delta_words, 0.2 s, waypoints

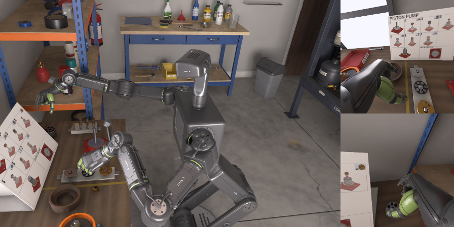R -609 818 1246, -16 89 -43, -94 0 35, 49, tips 15 3 125, 15 90 125, 6 44 75, -10 40 66, -21 39 60. L -284 844 878, -23 89 40, 86 -1 51, 47, tips 15 -4 125, 15 -89 125, 6 -43 74, -10 -40 66, -22 -39 59. Base. Camera 992, 3 54 84, 100 -6 0

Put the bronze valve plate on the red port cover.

R down 1 close 1t500500500i500500500m501500500r500499500l500500500 L right 5 down 12 away 15 ccw 1 close 1t500500500i500500500m500500500r500500500l501500500
